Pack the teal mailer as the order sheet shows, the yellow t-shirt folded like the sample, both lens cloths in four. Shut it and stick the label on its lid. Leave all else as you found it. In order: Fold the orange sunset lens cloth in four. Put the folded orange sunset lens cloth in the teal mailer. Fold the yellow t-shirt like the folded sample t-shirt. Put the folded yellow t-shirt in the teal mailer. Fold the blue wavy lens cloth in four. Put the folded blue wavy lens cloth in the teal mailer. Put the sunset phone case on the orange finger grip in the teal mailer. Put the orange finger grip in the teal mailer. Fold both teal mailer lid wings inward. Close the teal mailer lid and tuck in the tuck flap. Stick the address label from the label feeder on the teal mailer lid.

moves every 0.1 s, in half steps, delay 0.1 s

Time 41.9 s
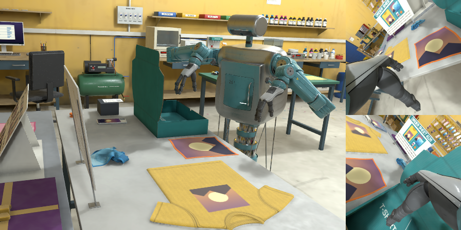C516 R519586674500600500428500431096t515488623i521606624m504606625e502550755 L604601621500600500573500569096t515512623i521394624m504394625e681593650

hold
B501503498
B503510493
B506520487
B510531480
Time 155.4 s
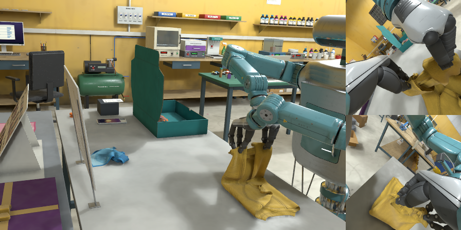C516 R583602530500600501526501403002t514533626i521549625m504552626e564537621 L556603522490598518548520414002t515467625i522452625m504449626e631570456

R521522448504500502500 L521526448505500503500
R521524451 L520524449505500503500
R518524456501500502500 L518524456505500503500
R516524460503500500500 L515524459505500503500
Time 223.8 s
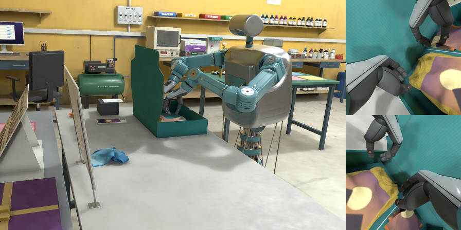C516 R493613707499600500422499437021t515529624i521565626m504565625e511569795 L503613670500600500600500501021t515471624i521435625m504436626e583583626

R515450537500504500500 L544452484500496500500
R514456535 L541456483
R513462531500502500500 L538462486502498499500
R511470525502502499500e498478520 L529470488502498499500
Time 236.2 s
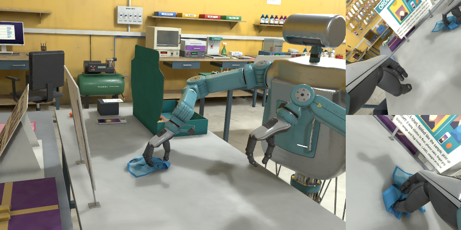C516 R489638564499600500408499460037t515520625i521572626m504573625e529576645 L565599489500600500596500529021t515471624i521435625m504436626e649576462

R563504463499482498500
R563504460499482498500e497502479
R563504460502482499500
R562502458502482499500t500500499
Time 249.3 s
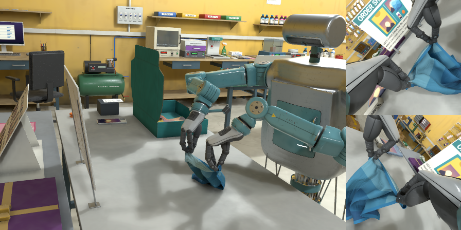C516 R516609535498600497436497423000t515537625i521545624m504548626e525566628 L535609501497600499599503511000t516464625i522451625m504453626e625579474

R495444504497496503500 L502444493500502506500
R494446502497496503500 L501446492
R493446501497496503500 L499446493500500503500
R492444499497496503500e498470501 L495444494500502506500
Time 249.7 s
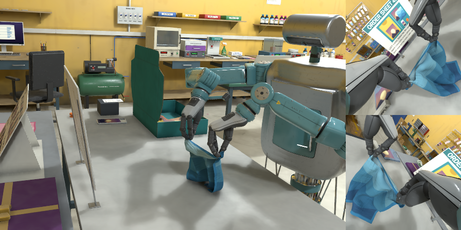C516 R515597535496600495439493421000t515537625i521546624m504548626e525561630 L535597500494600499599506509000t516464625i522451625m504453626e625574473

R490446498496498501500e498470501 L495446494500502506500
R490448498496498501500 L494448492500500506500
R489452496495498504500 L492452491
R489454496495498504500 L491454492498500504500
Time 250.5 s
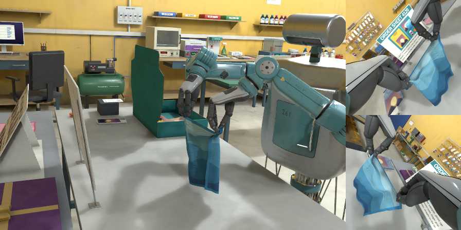C516 R511577534493599489442487419000t515538625i521545624m504548626e524552630 L532577497488599499599513508000t516464625i522451625m504453626e622564473

R497490500498500501500 L497490497
hold
hold
hold
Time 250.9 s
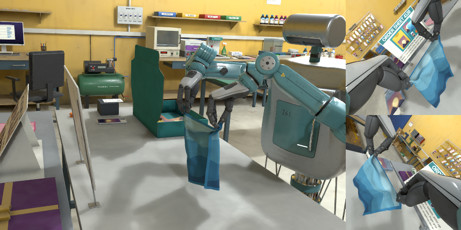C516 R511574534492599488443486419000t515538625i521545624m504548626e524551629 L532574497487599499599513508000t516464625i522451625m504453626e621563473

hold
hold
hold
hold
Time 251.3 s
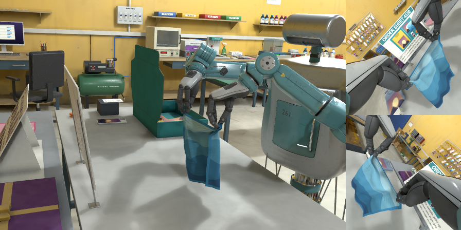C516 R511574534492599488443486419000t515538625i521545624m504548626e524551629 L532574497486599499599514508000t516464625i522451625m504453626e621563473

hold
hold
hold
hold
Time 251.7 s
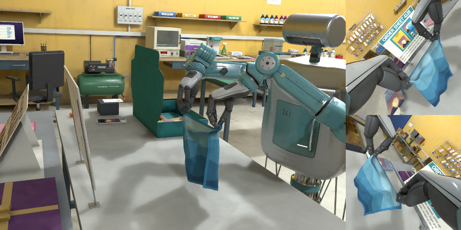C516 R511574534492599488443486419000t515538625i521545624m504548626e524551629 L532574497487599499599514508000t516464625i522451625m504453626e621563473

hold
hold
hold
hold
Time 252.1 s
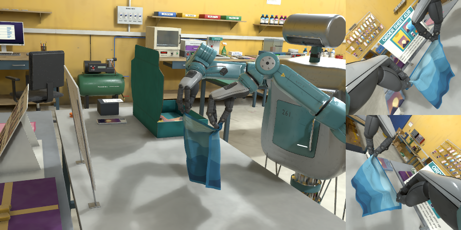C516 R511574534492599488443486419000t515538625i521545624m504548626e524551629 L532574497487599499599514508000t516464625i522451625m504453626e621563473

hold
hold
hold
hold
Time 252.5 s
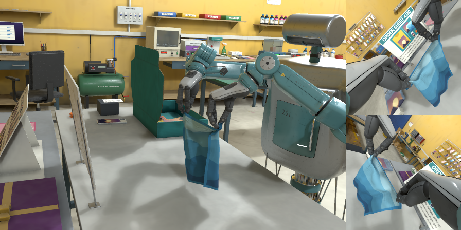C516 R511574534492599488443486419000t515538625i521545624m504548626e524551629 L532574497487599499599514508000t516464625i522451625m504453626e621563473

hold
hold
hold
hold
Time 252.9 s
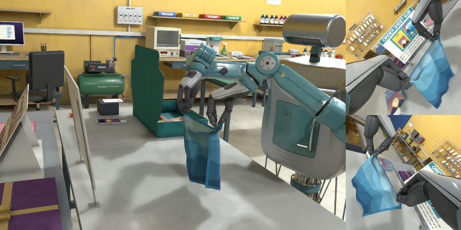C516 R511574534492599488443486419000t515538625i521545624m504548626e524551629 L532574497487599499599514508000t516464625i522451625m504453626e621563473

hold
hold
hold
hold
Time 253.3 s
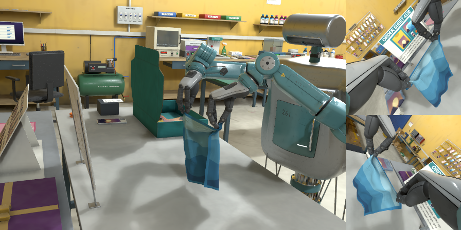C516 R511574534492599488443486419000t515538625i521545624m504548626e524551629 L532574497487599499599514508000t516464625i522451625m504453626e621563473

hold
hold
hold
hold
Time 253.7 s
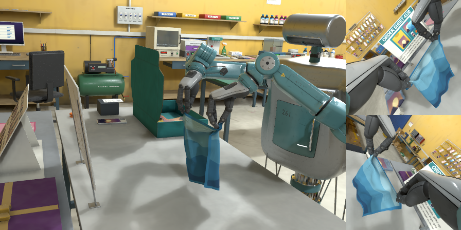C516 R511574534492599488443486419000t515538625i521545624m504548626e524551629 L532574497487599499599514508000t516464625i522451625m504453626e621563473

hold
hold
hold
hold
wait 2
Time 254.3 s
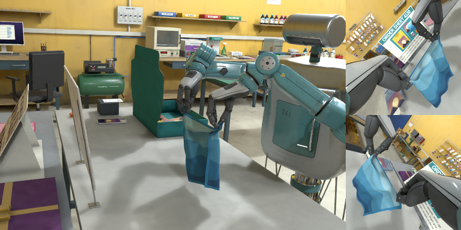C516 R511574534492599488443486419000t515538625i521545624m504548626e524551629 L532574497487599499599514508000t516464625i522451625m504453626e621563473

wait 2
R492500496 L493502495
R482500491 L485504489
R476500487 L476508484
R471500485 L472510482
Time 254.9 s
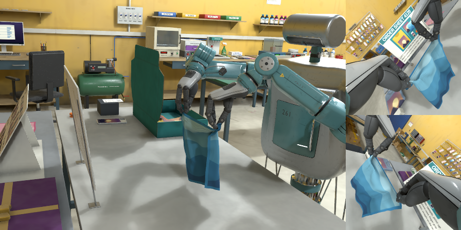C516 R509574533492599488443486419000t515538625i521545624m504548626e524551629 L530574496486599499599514508000t516464625i522451625m504453626e620563473

R470500483 L469510482
R472500482 L472512482
R476502487 L477514485
R484502490 L484516490
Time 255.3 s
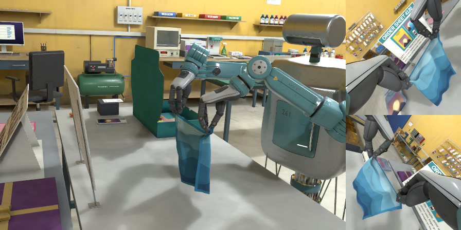C516 R503574530492599489443486419000t515538625i521545624m504548626e524552625 L524577493487599499599513508000t516464625i522451625m504453626e618563476

R493506498 L495518497
R501510502 L501520502
R508518506502500499500 L510526505
R512524508 L514530507500500497500
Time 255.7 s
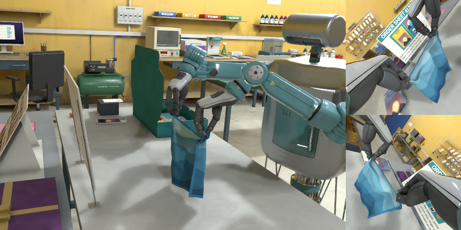C516 R501575529492599488443486419000t515538625i521546624m504548626e525552624 L522580492486599499599514508000t516464625i522451625m504453626e617564476

R516530510502500499500e499506514 L518532509
R518532511504500499500 L519530510500500497500
R520532514 L520530512500500497500e515514490
R520532514503500497500 L520530512502500496500e515512490
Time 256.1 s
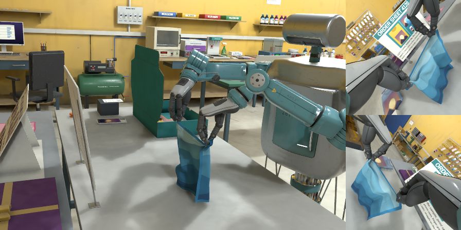C516 R505581530493599490443488419000t515538625i521546624m504548626e524554626 L526586494488599499599512508000t516464625i522451625m504453626e620568475

R522530513503500497500 L523530512502500496500
R524526513503500497500t502513496 L524526516502500496500
R529524515 L527524516499500496500
R530526517503500497500 L528526518499500496500
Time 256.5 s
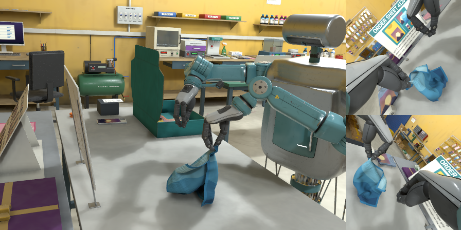C516 R509588533494600492442490419000t514538625i521546624m504546625e524557629 L530592496490600500599510508000t516464625i522451625m504453626e623572473

R531526518t501505498i500501500m500503499 L530526519502500496500
R532524520503500497500t501505499i500502501m500504500 L532526520502500496500
R532524520505500496500t502507498i500501500m500502500 L534524521500500494500
R534522518t502506499i500501500m500501500 L534522521
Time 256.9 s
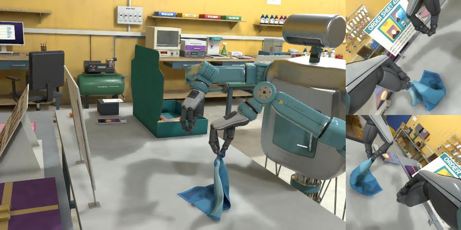C516 R516593537496600494442493419000t514538625i521547624m504548625e525559632 L537598500493600500599507508000t516464625i522451625m504453626e627575472

R531522518503500497500 L531520518502500496500
R531522518504500499500t501504499i500501500 L528520518502500496500
R530520517506500498500t501503498i500502500 L528520518500500494500
R529518515505500496500 L528520518500500494500
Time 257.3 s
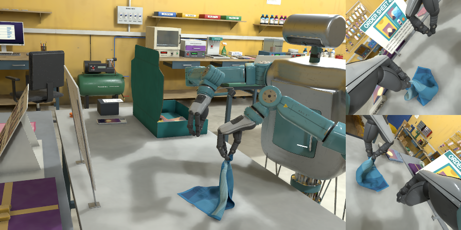C516 R523598541497600496442496419000t514539625i521547625m504549625e525561634 L544602504496600500600504508000t516464625i522451625m504453626e630578471

R529518515505500496500t501505498e501500507 L528518518500500494500
R530520517i501501500e501500507 L528518518500502494500
R528518518503500497500 L530518517500500494500
R528518518505500496500 L529520515500500494500
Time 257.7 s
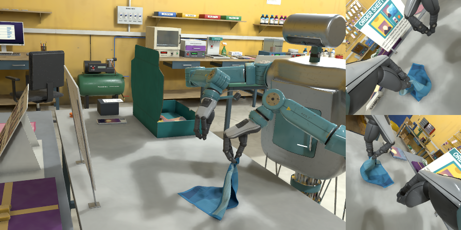C516 R529601544499600499442499419000t513538624i521547624m504549625e525562636 L550606507500600500600500508000t516464625i522451625m504453626e632580470

R527516516505500496500i500502500 L526516515
R526516515505500496500 L524514516502500496500
R522514513 L523514515500500494500
R519512510504500499500 L519512513
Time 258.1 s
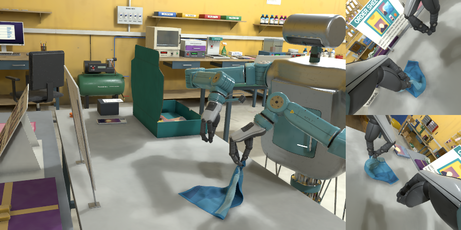C516 R535605548502600502442503419000t513538624i521547624m504549625e525564637 L556610511503600500600497508000t516464625i522451625m504453626e635583470

R515508508 L513510510500500497500
R512506505i501503500 L511506507
R507504505502500499500
Rt501504499
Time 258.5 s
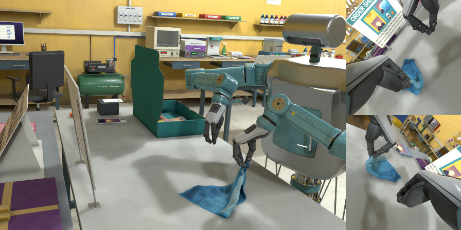C516 R539607550502600504442505419000t513538624i521547624m504549625e525564637 L560612513505600501600495508000t516464625i522451625m504453626e636584470

L500500500
hold
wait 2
R496502493i501504501 L506504495500496500500
R491506487498498501500t501498500i501510502m500506501 L515506490500492500500
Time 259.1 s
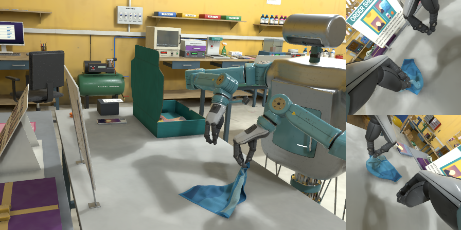C516 R539607550503600504442505419000t513538624i522547624m504549625e525564637 L560612513505600501600495508000t516464625i522451625m504453626e636584470

R488508479t501486501i501521503m500513501 L523508483500488497500
R485510476496498501500t501478500i502529502m500525501 L527508480500486497500e525496486
R484510472496496501500i500522500m500519500 L530510477499484498500
R483512470497496503500i499514498m500514499 L532510476500484500500
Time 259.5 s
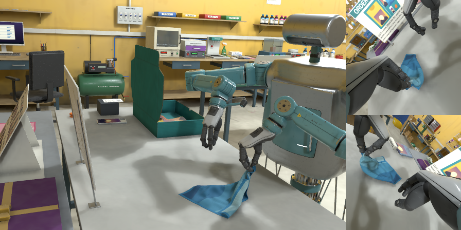C516 R536609546502600503443503418030t515523625i523570628m504567626e525566634 L565614509506600501598494517000t516464625i522451625m504453626e640584468

R481512469497496503500i498504498 L535512476502484499500
R480512467t500499500 L535514476502484499500
R480514467497498503500m500501500 L533514480500484497500
R483514467497496503500t501501500i500499500 L530514483499486498500
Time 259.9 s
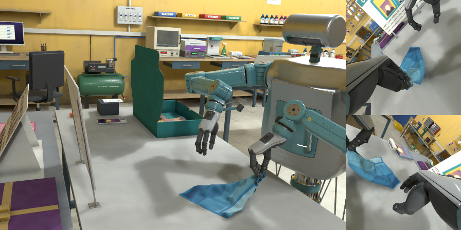C516 R532611539501600501445502416045t515517624i521577625m504576625e526567631 L572616504506600502596493529000t516464625i522451625m504453626e647585466

R484516466497496503500 L525518486499488498500
R483516462497494500500e502502475 L524522488502490499500
R483520459498494501500 L524526488502492499500
R482522457497494503500 L523528491500492500500
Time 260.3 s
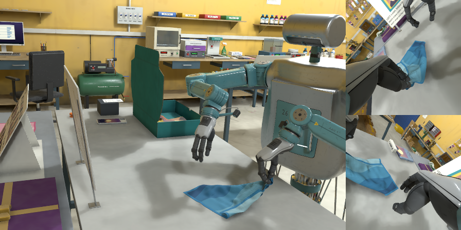C516 R528615531500600500448500414044t515517624i521576625m504576625e526569625 L577620501507600503593493537000t516464625i522451625m504453626e653586465

R482524455497494503500 L523532491499492498500
R482524455497494500500 L522532492500492497500
R482524455497494500500 L521532490502494499500
R485524458498492501500 L520532493500494500500
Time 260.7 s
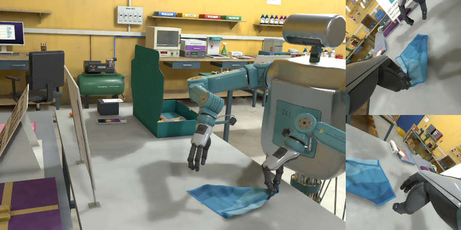C516 R524620522499600498452498412044t515517624i521576625m504576625e527571618 L582627499508600503590492542000t516464625i522451625m504453626e659588465

R486522462498494501500 L518528493500494500500
R487518466498494501500 L516526494
R489514475498496501500 L512520495500496500500
R494510481 L509514498
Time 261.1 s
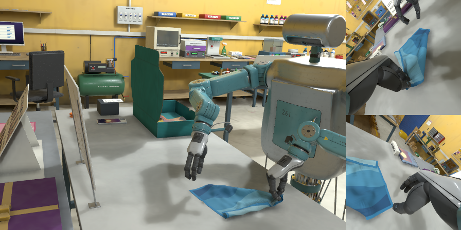C516 R521624514499600497456497410044t515517624i521576625m504576625e529573611 L586633497508600504589491545000t515464625i522451625m504453626e664590465

R497506490498498501500 L504508499500498500500
hold
hold
hold
hold
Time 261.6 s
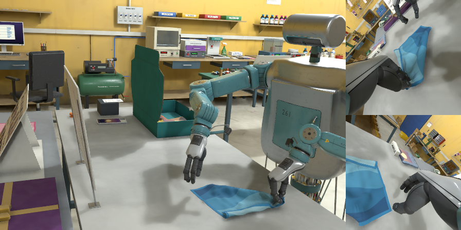C516 R520625512498600497457496410044t515517624i521576625m504576625e530574609 L586634497508600504588491546000t515464625i522451625m504453626e665591465

R508506501500504500500t500502500i500499500 L502500499t501488496i499505498m500501499
R515512503502508499500t500506499i500496499m500499500 Lt500500498i500492501m500489500
R522516505502512499500t500501500i500499500m500500501 L500502497t500513499i500481502m500477500
R525518505502512499500m500499500 L502502496t500517499i500479500m500474500
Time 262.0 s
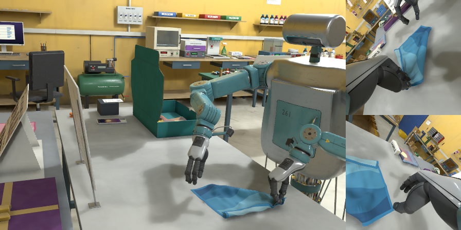C516 R522627512499600497454497411039t515520624i521574625m504576625e531575609 L587634497507600504588492546001t515464624i521449626m504448625e666591465

R525520505502512499500m500499500 L502502496t500517500i500479499m500483500
R521520503502512499500e505508496 L502500496t500509500m500491500
R518520503502510499500e503506495 L502500493t500503500
R513518502503506500500 L502500493
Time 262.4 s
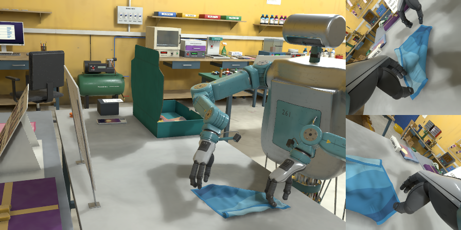C516 R527631513499600498446498416041t515519624i521575625m504575625e532577608 L587634496508600504588491546041t515481624i521426626m504426625e666590465

R510518502503506500500 L502498493
R507516502502506499500 L501496492500502500500
R505516503 L501494492
R504514502500502500500 L501492492500502500500
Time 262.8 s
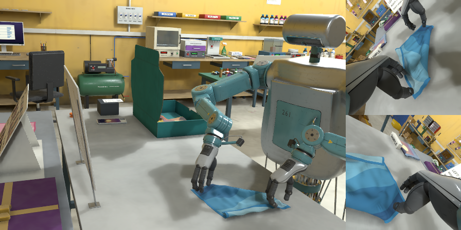C516 R529635514500600500443500418041t515519624i521575625m504575625e533579607 L587634494508600504589491545042t515482624i521425626m504425626e668589464

R503512500 L499486490500504500500
R502512499 L495478488498504501500
R500512500 L491468487498506501500
R500510500 L488464486500506503500e498474488
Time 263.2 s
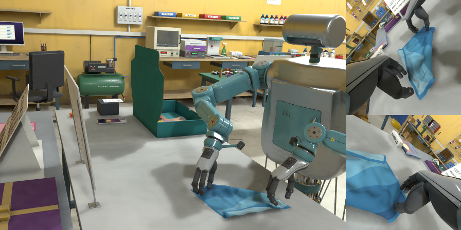C516 R530637514500600500442500418041t515519624i521575625m504575625e533581607 L587630492507600503590492543042t515482624i521425626m504425626e668587463

R500508500 L486468486498508504500
R500506500 L481476487498508504500
L471488491498508504500
L461496494498510504500
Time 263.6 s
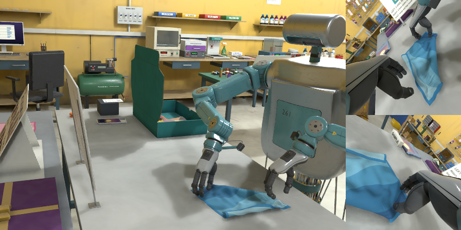C516 R529639514500600500442499418041t515519624i521575625m504575625e534581607 L583624489505600502592495538042t515482624i521425626m504425626e667583462

L451502495498512504500
Ri500501500 L441504495498514504500
L438504498498512504500
L441504498498512504500
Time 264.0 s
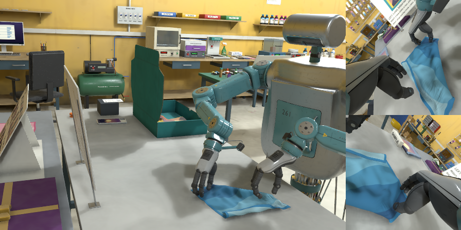C516 R529639514500600500442499418041t515519624i521575625m504575625e534581607 L572625489502600501595498530042t515482624i521424626m504425626e661585463

L452504499500510503500
L465504499500508503500
L480500501
Rm499501501 L493500501
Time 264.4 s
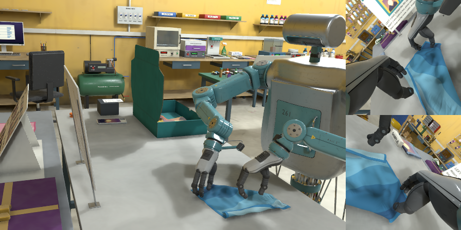C516 R529639514500600500442500418041t515519624i521575625m504575625e534581607 L563625489500600500597500523042t515481624i521424626m504425626e653586464

hold
hold
hold
L487506500500502500500
Rt500500501m500501500 L473512502500504500500
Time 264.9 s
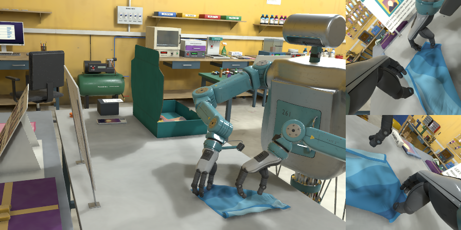C516 R529638514499600499442499418042t515519624i521575625m504575625e534581607 L562625489500600500597500523042t515482624i521424626m504425626e653586465

L459518504500508500500
L454522505500508500500
Rt500499500m501500500 L456524504500506500500
L463526503500504500500
